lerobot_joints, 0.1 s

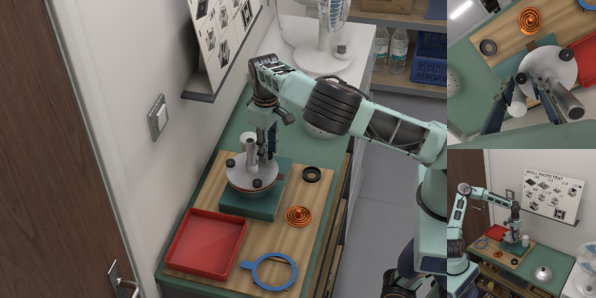R joints -28 54 -69 104 56 65 139, 489 -158 1004, 0 1 -100, 35 94 1, 37. Torso joints 436. Base. Camera 257 1007 2188, 21 -68 -70, -97 -22 -8
{"j1.pos": -28.1, "j2.pos": 53.6, "j3.pos": -69.1, "j4.pos": 103.8, "j5.pos": 56.2, "j6.pos": 65.4, "j7.pos": 139.4, "grip.pos": 27, "t1.pos": 435.6, "forward.pos": 0.0, "left.pos": 0.0, "turn_left.pos": 0.0}

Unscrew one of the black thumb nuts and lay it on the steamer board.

{"j1.pos": -28.0, "j2.pos": 53.7, "j3.pos": -68.9, "j4.pos": 103.9, "j5.pos": 56.4, "j6.pos": 65.2, "j7.pos": 139.4, "grip.pos": 0, "t1.pos": 435.6, "forward.pos": 0.0, "left.pos": 0.0, "turn_left.pos": 0.0}
